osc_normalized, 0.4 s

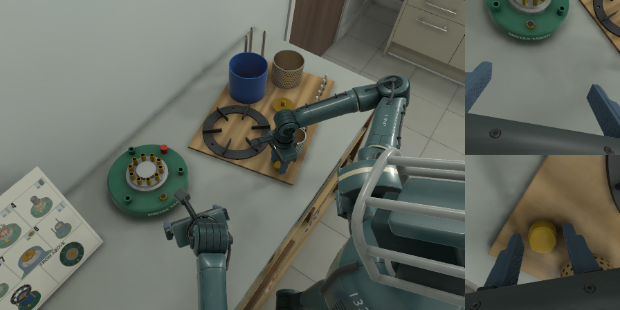R 231 -470 31, -1 0 -100, 46 -89 -1, 46. L 462 -142 260, 27 -59 -76, -91 -42 0, 110. Base. Camera 358 297 1127, 2 -59 -81, -100 -6 2

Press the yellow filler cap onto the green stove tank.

[0.000, -0.001, -0.041, 0.000, 0.000, 0.000, 0.99, 0.000, 0.000, 0.000, 0.000, 0.000, 0.000, -1.00, 0.000, 0.000, 0.000]
